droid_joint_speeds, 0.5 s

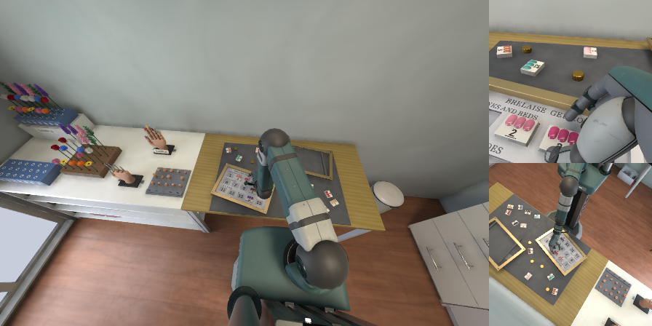R joints -21 75 113 -58 52, 513 215 47, 18 57 -80, 95 -30 0, 23, tips 15 21 125, 15 74 126, 7 43 74. Torso joints 807. Base. Camera 11 181 967, 56 6 -83, 11 -99 0

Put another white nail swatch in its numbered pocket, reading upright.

[0.19, -0.15, 0.28, -0.16, -0.51, 0.66, 0.000, -0.014, 0.000, 0.000, 0.013, 0.000, 0.000, 0.000, 0.000, 0.000, 0.000, 0.000, 0.000]
